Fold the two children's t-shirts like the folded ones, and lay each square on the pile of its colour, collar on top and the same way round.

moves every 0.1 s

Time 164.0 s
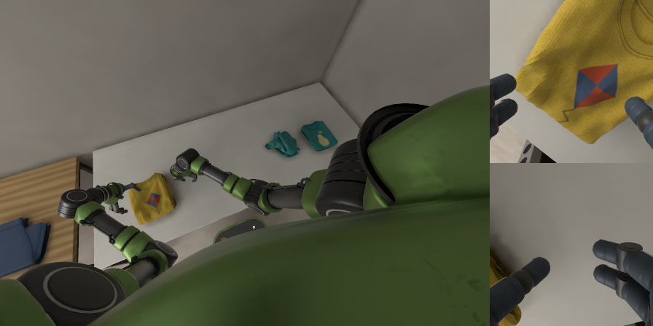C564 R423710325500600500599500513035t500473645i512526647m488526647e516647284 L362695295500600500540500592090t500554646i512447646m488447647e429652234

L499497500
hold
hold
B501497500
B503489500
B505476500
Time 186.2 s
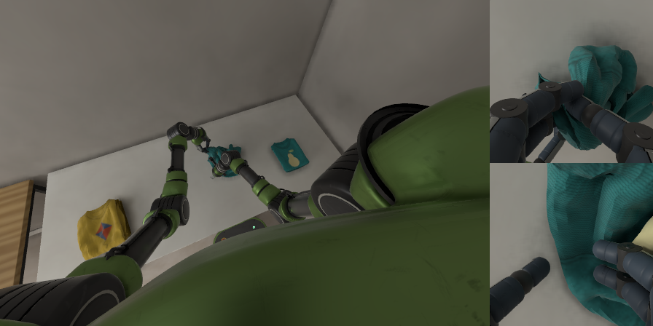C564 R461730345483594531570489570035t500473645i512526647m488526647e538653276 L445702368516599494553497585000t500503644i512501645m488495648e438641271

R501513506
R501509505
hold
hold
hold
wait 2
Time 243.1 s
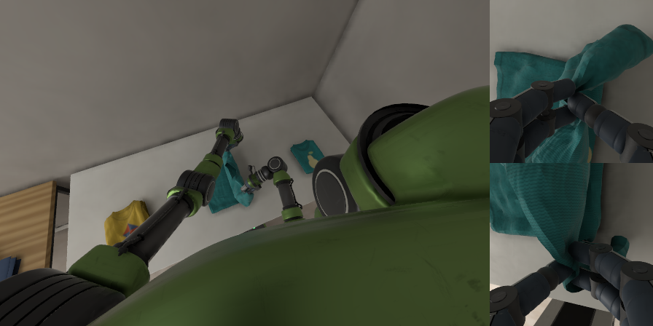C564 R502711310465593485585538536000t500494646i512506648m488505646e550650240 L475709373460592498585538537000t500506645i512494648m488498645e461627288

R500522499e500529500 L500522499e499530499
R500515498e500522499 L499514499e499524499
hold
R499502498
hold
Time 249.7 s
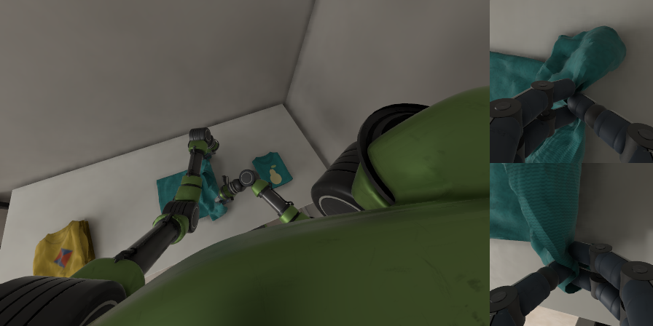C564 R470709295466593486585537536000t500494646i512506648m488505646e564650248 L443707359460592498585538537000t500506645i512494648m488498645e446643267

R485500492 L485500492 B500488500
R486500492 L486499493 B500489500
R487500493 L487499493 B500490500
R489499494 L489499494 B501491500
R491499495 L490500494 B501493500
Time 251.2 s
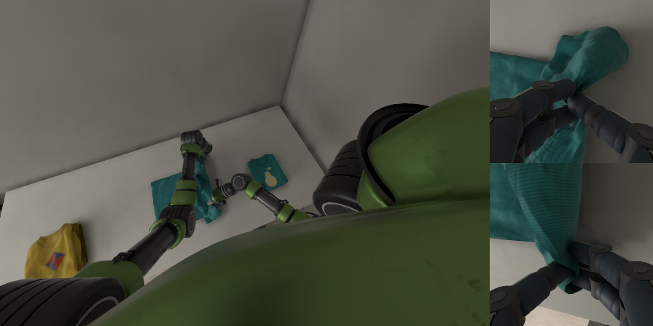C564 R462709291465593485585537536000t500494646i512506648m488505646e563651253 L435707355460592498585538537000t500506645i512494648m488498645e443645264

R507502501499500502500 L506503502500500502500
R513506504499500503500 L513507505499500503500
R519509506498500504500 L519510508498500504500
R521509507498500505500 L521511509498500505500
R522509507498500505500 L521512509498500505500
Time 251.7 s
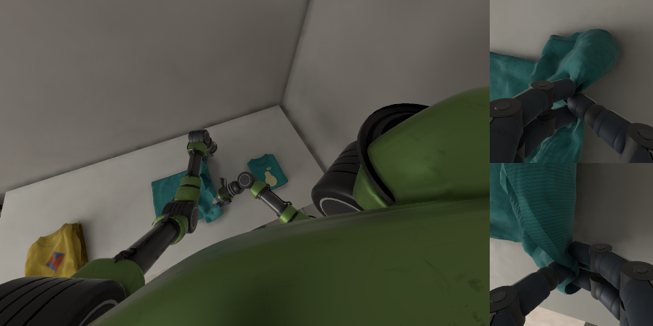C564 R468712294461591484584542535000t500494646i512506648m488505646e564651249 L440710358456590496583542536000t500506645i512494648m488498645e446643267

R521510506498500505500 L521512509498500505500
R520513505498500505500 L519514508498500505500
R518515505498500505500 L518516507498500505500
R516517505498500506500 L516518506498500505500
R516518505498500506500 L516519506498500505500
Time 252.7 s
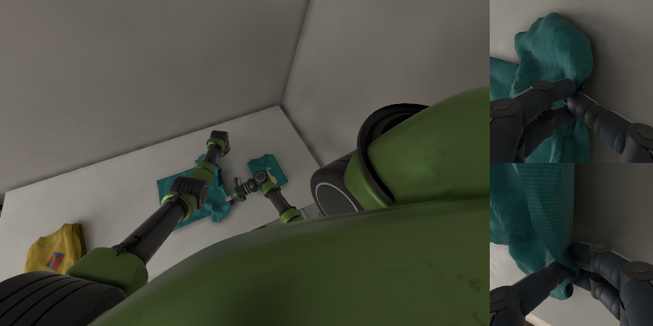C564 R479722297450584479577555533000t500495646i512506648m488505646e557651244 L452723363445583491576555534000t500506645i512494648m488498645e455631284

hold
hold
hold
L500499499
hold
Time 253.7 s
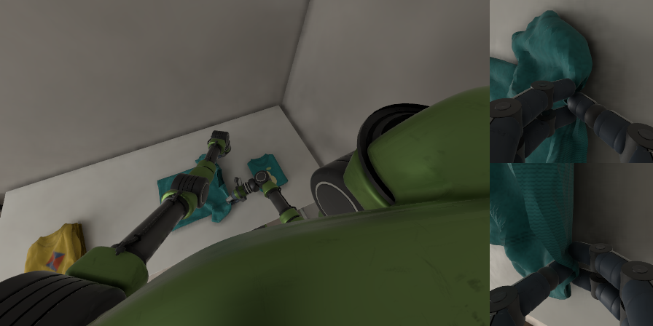C564 R481724298450584479577554533000t500495646i512506648m488505646e557651244 L453724364445583491577555534000t500506645i512494648m488498645e456629286

R509509503 L508509502
L506506502
hold
R501501499 L501500499
hold
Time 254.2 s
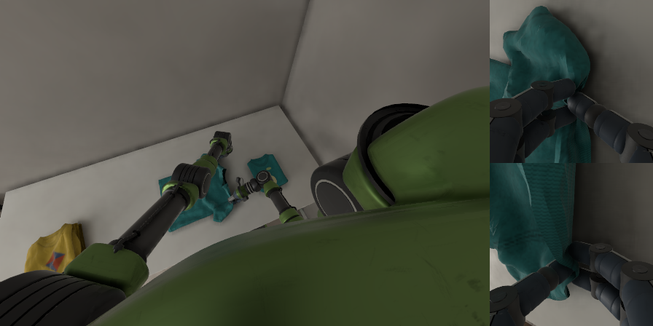C564 R482726299450584479577554533000t500495646i512506648m488505646e555651245 L455726365445583491577555534000t500506645i512494648m488498645e458623292

hold
hold
hold
R499499499 L499498498
R498498498t500521487i500482490m500486492 L498498498t500481489i500518490m500511493
R496497498t500502496i500499496m500502498 L497497497t500499497i500500496m500495499
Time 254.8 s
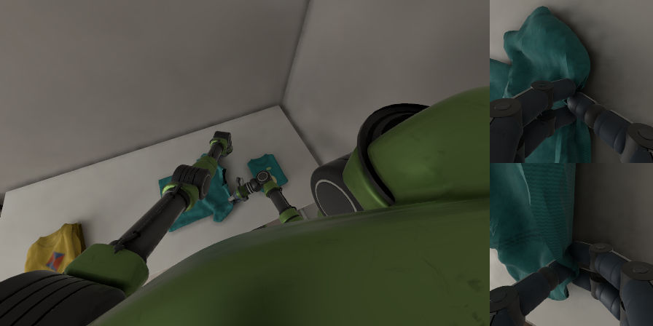C564 R482726299450584479577554533000t500495646i512506648m488505646e555651245 L455726365445583491577555534000t500506645i512494648m488498645e457624291

R496497497t500484500i500516499m500517500 L496497497t500517500i500484499m500482501
R496497498t500479500i500519499 L496496497t500519501i500480499m500476502
R496497498t500477501i500522500m500521501 L496496497t500522502i500479501m500478502
R496497498t500488501i500511500m500512501 L496497497t500511501i500489500m500488501
R496497498i500504500m500506500 L496497497i500496500
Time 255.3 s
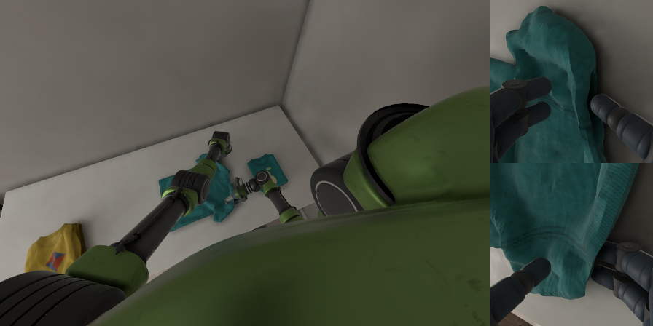C564 R481725298450584479577554533036t500473645i512527646m488525647e556651245 L453725364445583491577555534036t500527645i512474647m488474647e456628288

R496497497t500500501m500501500 L496497497
R497497497t500501500 L496497496
R497497497 L497496497
R497497498 L497496497
R497498498 L497497498
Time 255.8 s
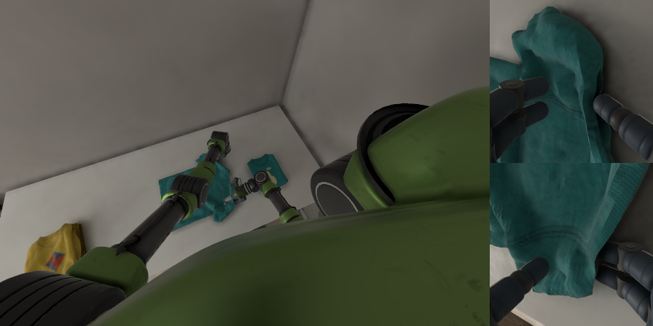C564 R480724298450584479577554533036t500473646i512527646m488526647e557651245 L452724363445583491577555534037t500527645i512474646m488474647e455630285

R497498498 L497498498
hold
hold
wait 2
R500500499
R505495501501500499500 L505494502501500498500
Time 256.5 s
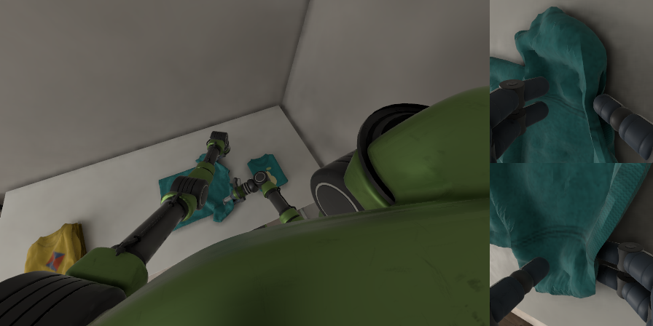C564 R479723297450584479577554533036t500473646i512527646m488526647e557651245 L451723363445583491577555534037t500527645i512474646m488474647e455631285

R515486504502500496500 L514485506502500495500
R520475506503500492500 L518475509503500492500
R517467505504501489500 L516467507504500489500
R508462501505500487500 L507462503504500487500
R497458497506500486500 L496458498503500485500
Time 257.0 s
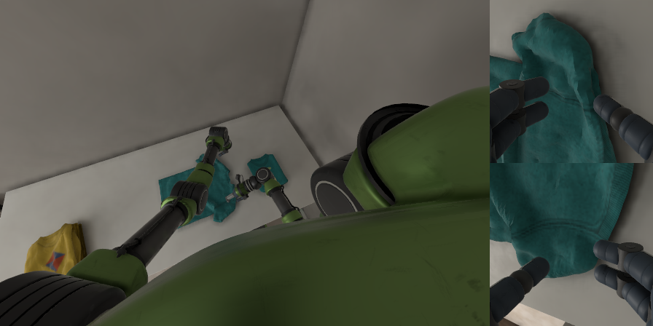C564 R485715299459589482582545534036t500473646i512527646m488526647e558649240 L457715366454589494582545536037t500527645i512474646m488474647e454634280

R489456494506500486500 L488456495503501485500
R485455493507500486500 L485455493503501484500
R484455492506500486500 L484455492503501484500
R484455492506500486500 L484454492503500484500
R486462493505501488500 L486462493502500487500
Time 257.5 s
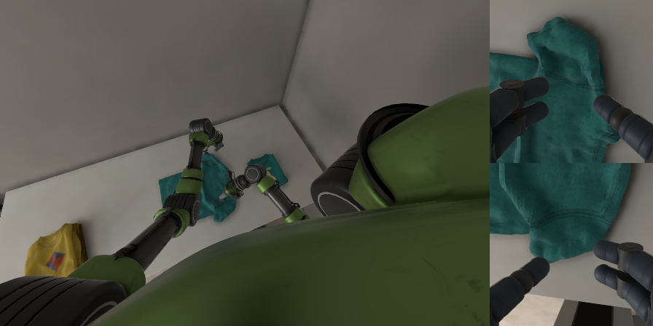C564 R481698297477597490589525538036t500473646i512526646m488526647e565649244 L453697364474597499590524537037t500527645i512474646m488474647e446641272

R491475495 L491475495
L496488497500500496500
R499496498
hold
hold
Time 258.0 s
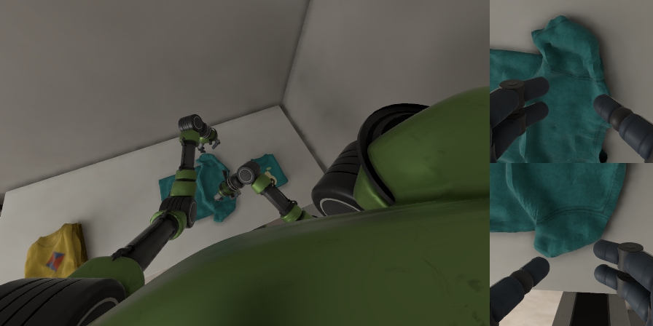C564 R479691296484598493591518538036t500473646i512526646m488526647e566650248 L451691363481598500591517537037t500527645i512474646m488474647e444642271

hold
hold
hold
L500500500
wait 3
R499502503501501498500t500495500i500504500m500504500 L489501489501494498500t500505500i500496500m500496500
R497504508502503496500t500488500i500512500m500512500 L478503478502488496500t500513500i500487500m500487500
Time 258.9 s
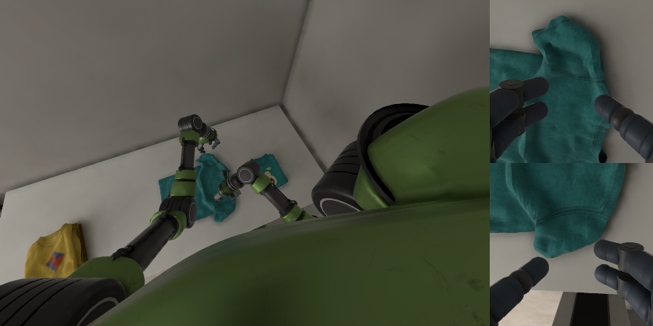C564 R478692297484599494591517537040t500471646i512528646m488528647e566650248 L449692362482598499590517539041t500530645i512472646m488472647e444642270

R495506511502505494500i500511500m500511500 L469505469502482494500t500521500i500479500m500479500
R494507512502506494500 L465506465502480493500t500525500i500474500m500474500
R495508512502507494500 L465506465502480493500t500526500i500474500m500473500
R495507513502507494500 L465506465502480493500
R496507513502507494500 L465505465502480494500m500490499
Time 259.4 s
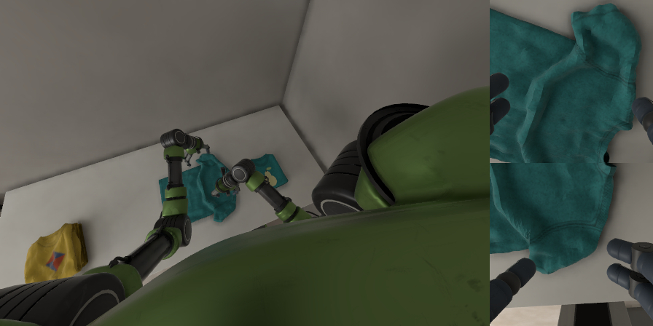C564 R477695302492600497595508530059t500461646i512537646m488537647e563651252 L436694350492600499578507562106t500562646i512440647m488439647e440648256

R496507513502506494500 L465506465502480494500
R495508513503506494500 L465506465502480494500i500498500
R495509513502507494500 L467507465502480494500
R493510515502508496500 L474509465501480496500
R491512517501510497500 L481513466500479498500
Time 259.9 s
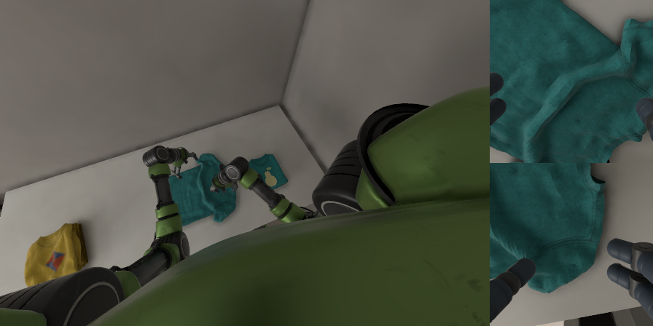C564 R475698308499600500598501522059t500461646i512537646m488537647e558653256 L424697338500600500561500580110t500564646i512437647m488437647e439652241

R489514519501511499500 L486515467500479500500
R488515520500511500500 L489516468500479500500
R488515520500511500500 L489516468500479500500
R488514520500511500500 L489516468500479500500
R488514519501511500500 L489516468500479501500
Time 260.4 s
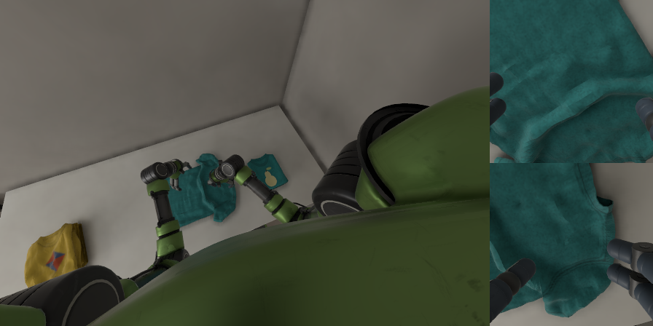C564 R470704316500600499600500506059t500461646i512537646m488537647e553653261 L419704324501600500533500595110t500564646i512437647m488437647e443654228

R488514520501511500500 L489516468500479501500
R489515520501511500500 L489516468500479501500
R489515520500511500500 L489517468500479500500
R489519519500511501500 L490520471500480500500
R489524518500511501500 L492525475500482500500
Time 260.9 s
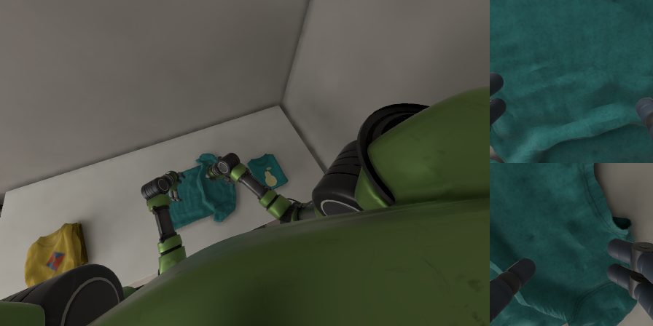C564 R465711325500600499600500490059t500461646i512537646m488537647e548654265 L414711312500600500505500600110t500564646i512437647m488437647e448654216

R491533515501511501500 L495534481500485501500
R492539513501511500500 L497539487500489501500
R495531508501508500500 L499532493500493501500
R498519504
L500507499
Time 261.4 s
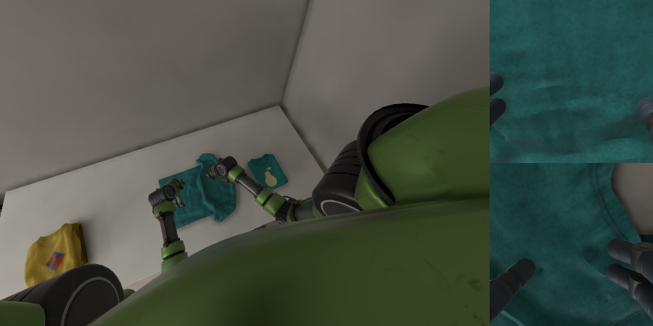C564 R463722329500600500598500479059t500461646i512537646m488537647e544654269 L413722308500600500492500600110t500564646i512437647m488437647e449653213

hold
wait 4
L501499500
hold
hold
hold
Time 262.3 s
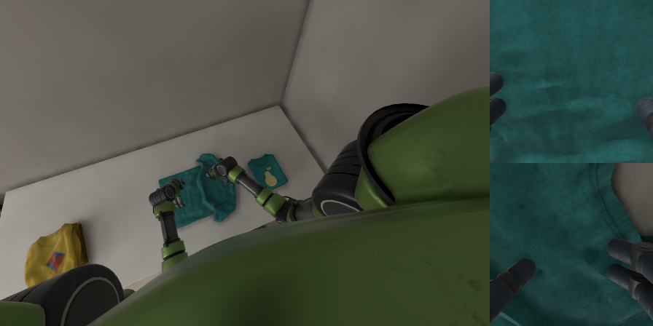C564 R463723329500600500598500479059t500461646i512537646m488537647e544654269 L413723308500600500492500600110t500564646i512437647m488437647e449653213

R501508500500500499500 L501509499499500499500
R501516500 L501517499
R501519500 L501520499
R500517499500500499500 L500515500
R500512499 L500510500
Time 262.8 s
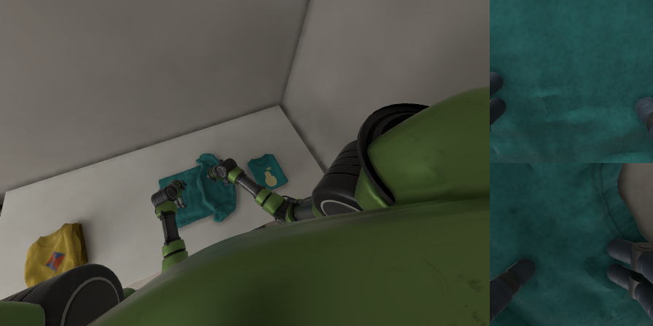C564 R463728329501600500598499479059t500461646i512537646m488537647e543654269 L413728308501600499492501600110t500564646i512437647m488437647e449653214

R500508499 L500507499
R501505499 L501505499
hold
hold
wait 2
L496499497
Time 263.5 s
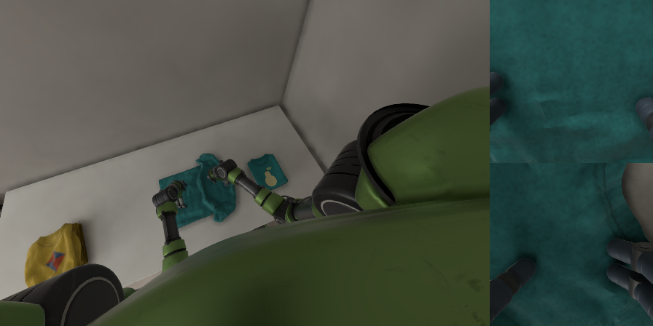C564 R463730329501600500598499479059t500461645i512538646m488537647e543654270 L413730308500600499492501600110t500564646i512437647m488437647e448653215

L492499496
L488499494
L487500494
L487500494
L487500494
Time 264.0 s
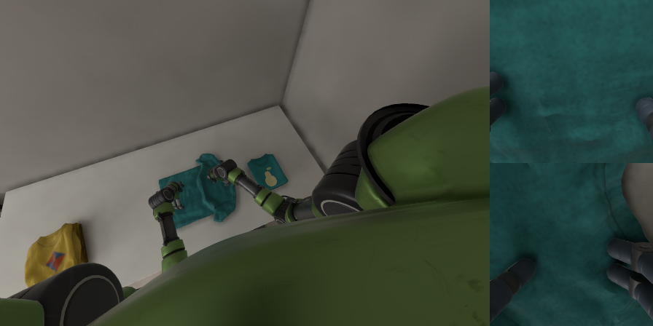C564 R463730329501600500598499479059t500461645i512538646m488537647e543654270 L409730306501600499492501600110t500564646i512437647m488437647e449653215

L487499494
L487499493
L486499493
L487500494
Rt500499500 L490500496
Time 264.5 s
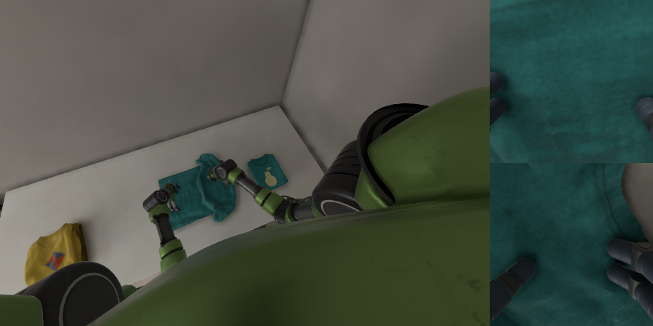C564 R463730329501600500598499479059t500461645i512538646m488537647e543654270 L404730304501600499492501600111t500564646i512437647m488437647e449653216

hold
hold
L500499499
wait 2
L501500499
Rm500501500 L501501499
R502500500t500501500
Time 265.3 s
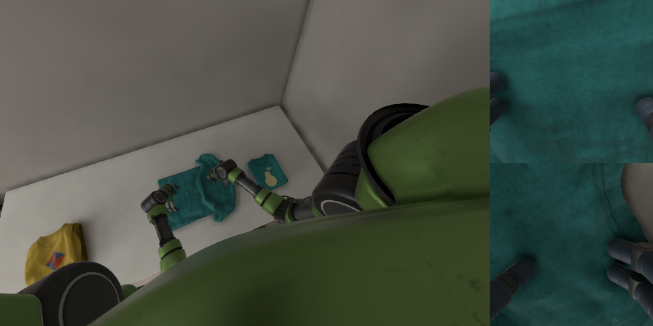C564 R463730329501600500598499479060t500460645i512538646m488538647e543654270 L402730304500600499492501600111t500564645i512437647m488437647e449653216

R505500501
R507500502
R508500503 L500500499499500500500
R508500503 Lt500499500
R508500503
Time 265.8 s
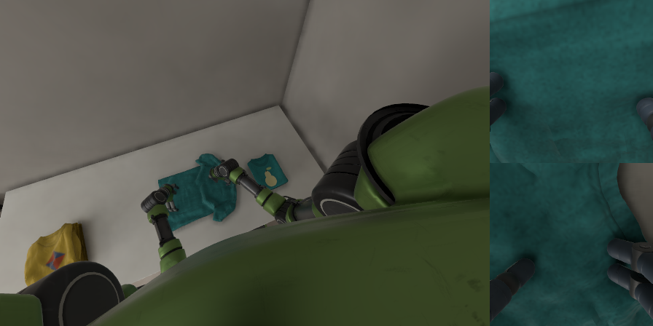C564 R465730330501600500598499479060t500461645i512538646m488538646e543654269 L402730304500600499492501600111t500565645i512437647m488437647e449653216

R508500502
R508500502
R508500502
R508500503i500501500
hold
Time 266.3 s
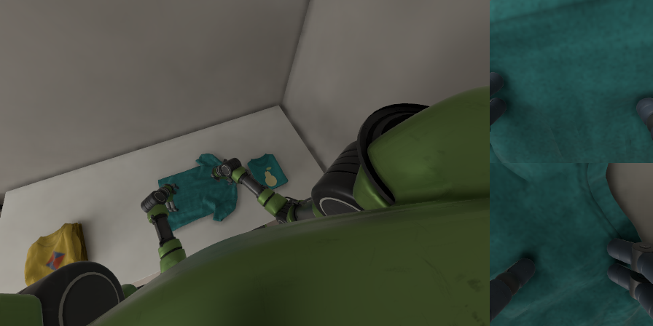C564 R468730331501600500598499479060t500461645i512538646m488538646e544654269 L402730304500600499492501600111t500565645i512437647m488437647e449654217

hold
Lt500498501
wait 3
R500493499t500509500i500492500m500492500 L501493500500500500500t500491500i500508500m500509500
R501485499500500501500t500505500i500496500m500496500 L502485500501500500500t500488500i500512500m500512500
R506475497t500515497i500488498m500488498 L504475498t500489500m500512500
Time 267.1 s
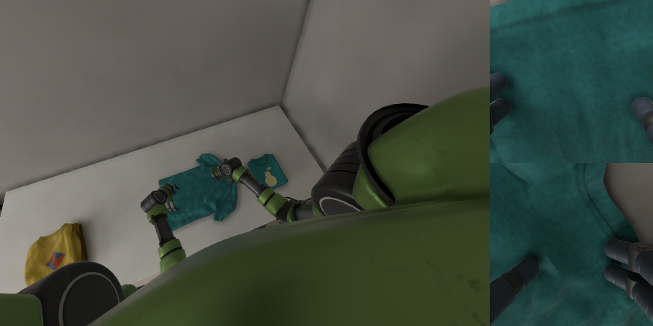C564 R468729331502600500598498479051t500466646i512534646m488534647e545654268 L402729304500600499492501600098t500558646i512443647m488444647e449653216

R513467495t500525492i500480495m500480495 L507467496501501501500t500489500i500511500m500512500
R523460492500500501500t500527491i500478495m500478495 L510460494t500489500i500512500m500512500
R530455490t500497502i500502501m500502501 L512454492501502501500t500489500i500512500m500512500
R535452489i500508504m500509504 L513451492500502500500t500489500i500512500m500512500
R537450489m500511504 L514450491500503500500t500489500i500512500m500512500
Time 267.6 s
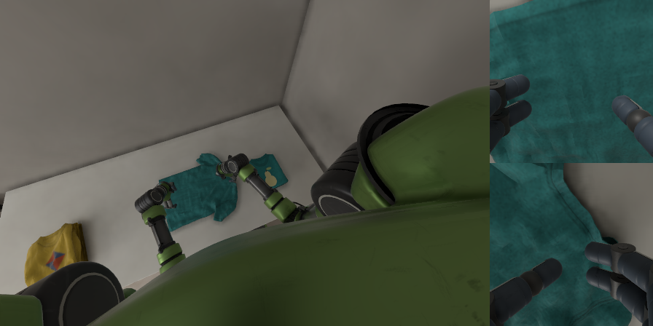C564 R477713329500600500598500479026t500479643i512523645m488523645e552654261 L406713302500600500494500600065t500542646i512459647m488461647e452653211

R529461492 L510461493t500488500i500512500m500512500
R517476495t500497501 L507477495t500495499i500503499m500503499
Ri500501500 L503490497t500485496i500512498m500512498
Lt500498500i500502500m500501500
Lt500490498i500508499m500508499
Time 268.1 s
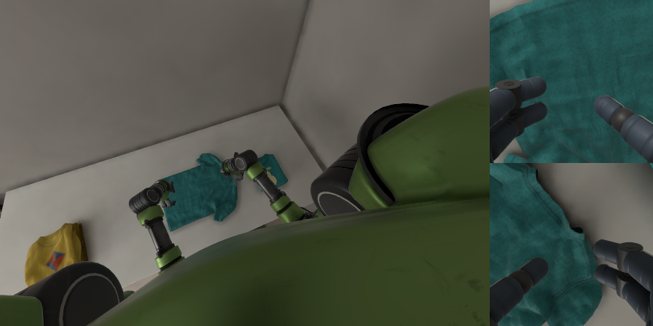C564 R484703327500600500598500479038t500472645i512527647m488527647e555653256 L408704300499600500496500600036t500526644i512473646m488474645e453652209

Lt500502502i500500501m500499501
R506492497 L502492498t500495499i500504499m500504499
R516478495 L506478495500501500500t500504501i500499501m500498501
R526465492 L509465493500502500500
R531457491 L511457491500503500500
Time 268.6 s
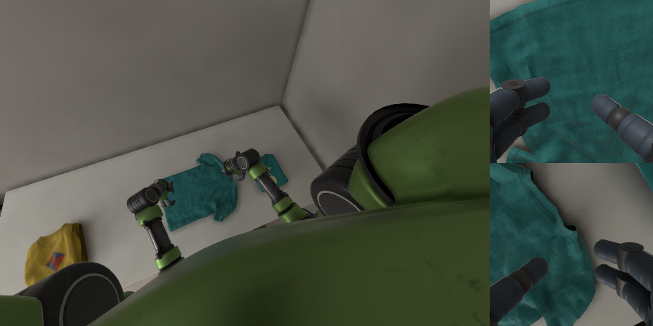C564 R487699326500600500598500479038t500472646i512527647m488527647e556652253 L409699299500600500497500600036t500527645i512474646m488474646e454652207

R528462491 L510462492
R518475494 L506475494
L503488497
R503496499
hold
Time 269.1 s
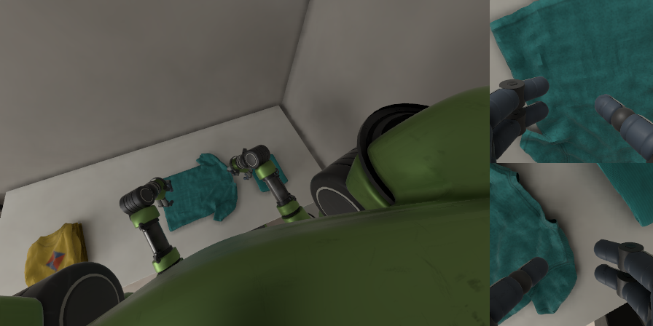C564 R494689324500600500598500479038t500472646i512527647m488527647e557652250 L412689298500600500499500600038t500528645i512473647m488474647e454652207

hold
B500501500
B497508500
B493521500
B488536500
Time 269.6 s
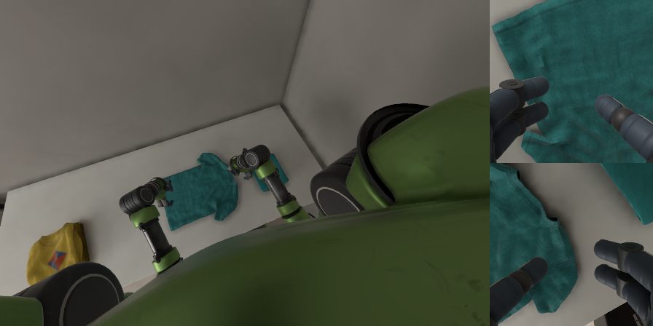C565 R493689323500600499598500479038t500472646i512527647m488527647e555652248 L411689297499600499499501600038t500528645i512473647m488474647e452652205

B484549500
B482556500
B481558500
B483553501
B485544501
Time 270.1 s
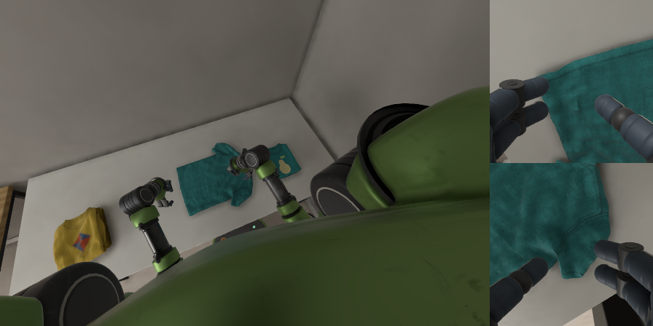C564 R495689324501600500598500479038t500472646i512527647m488527647e559652251 L412689298500600500499500600038t500528645i512473647m488474647e456652208

B490531500
B495516500
hold
hold
hold
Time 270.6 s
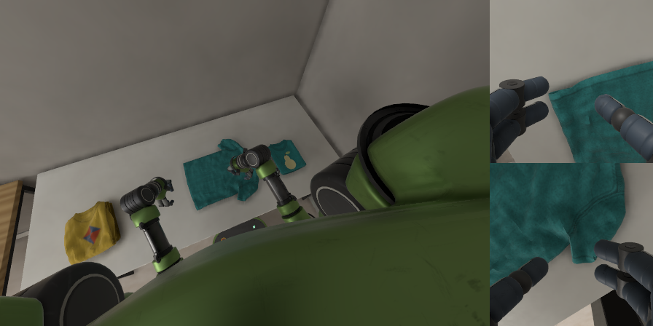C564 R495689324500600500598500479038t500472646i512527647m488527647e557652250 L412689298500600500499500600038t500528645i512473647m488474647e454652207

hold
hold
hold
hold
hold
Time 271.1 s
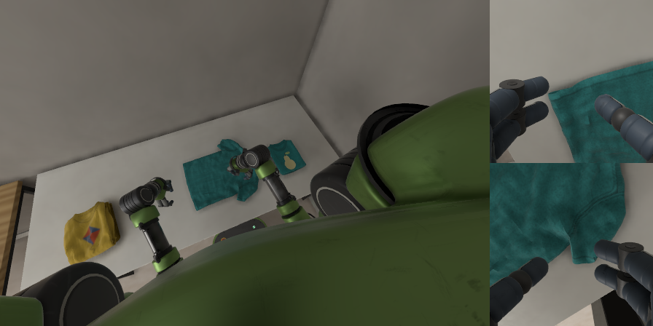C564 R494689324500600500598500479038t500472646i512527647m488527647e558652250 L412689298500600500499500600038t500528645i512473647m488474647e454652207

hold
hold
hold
L500499499
hold
